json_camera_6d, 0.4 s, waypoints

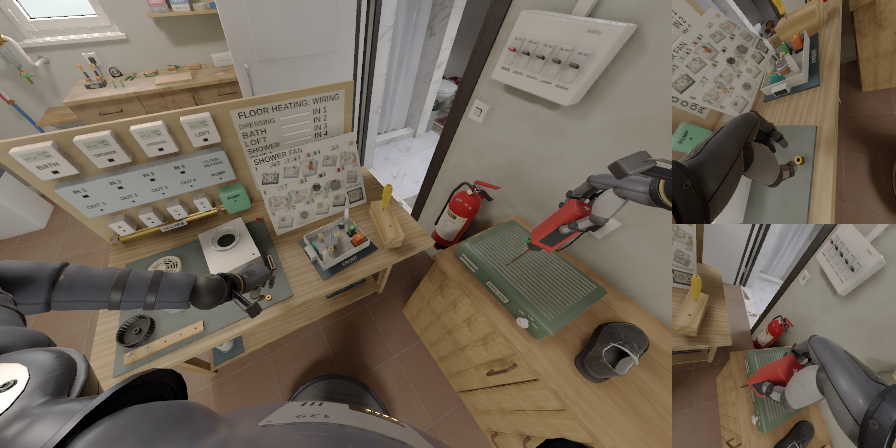R 455 -6 432, 0 64 77, 28 -74 62, 33, tips 31 24 124, 19 74 126, 3 70 125, -12 62 121, -28 67 109. L -211 204 681, -1 64 76, -46 68 -57, 13, tips 15 -27 124, 15 -67 126, 7 -44 74, -10 -40 66, -22 -39 59. Base. Head 8 50. Camera 716, 0 -64 -77
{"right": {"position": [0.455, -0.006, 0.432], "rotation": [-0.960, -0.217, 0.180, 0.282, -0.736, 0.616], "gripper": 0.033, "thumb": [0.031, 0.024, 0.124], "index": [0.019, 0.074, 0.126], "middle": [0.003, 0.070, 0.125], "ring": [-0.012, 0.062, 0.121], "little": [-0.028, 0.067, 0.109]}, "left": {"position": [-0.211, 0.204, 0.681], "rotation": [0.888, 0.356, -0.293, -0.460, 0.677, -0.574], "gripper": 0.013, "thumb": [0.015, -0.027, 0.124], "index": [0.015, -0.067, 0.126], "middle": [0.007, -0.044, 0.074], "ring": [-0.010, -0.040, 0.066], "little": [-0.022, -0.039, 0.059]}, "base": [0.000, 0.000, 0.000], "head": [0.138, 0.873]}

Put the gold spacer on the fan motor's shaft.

{"right": {"position": [0.454, -0.006, 0.431], "rotation": [-0.960, -0.216, 0.180, 0.281, -0.736, 0.615], "gripper": 0.018, "thumb": [0.027, 0.053, 0.115], "index": [0.020, 0.053, 0.121], "middle": [0.004, 0.062, 0.122], "ring": [-0.012, 0.062, 0.120], "little": [-0.028, 0.067, 0.109]}, "left": {"position": [-0.215, 0.220, 0.696], "rotation": [0.891, 0.345, -0.294, -0.453, 0.683, -0.573], "gripper": 0.014, "thumb": [0.014, -0.027, 0.124], "index": [0.015, -0.067, 0.126], "middle": [0.007, -0.044, 0.074], "ring": [-0.010, -0.040, 0.065], "little": [-0.022, -0.039, 0.059]}, "base": [0.000, 0.000, 0.000], "head": [0.137, 0.873]}
